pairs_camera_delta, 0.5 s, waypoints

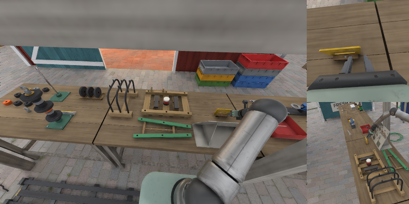R 653 104 895, 5 15 99, 100 6 -6, 34. Base. Camera 1599, 0 -70 -72

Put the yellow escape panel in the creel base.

position x=+3 y=-8 z=+25 grip=-1 | base forward=+0 left=+0 turn_left=+0.0
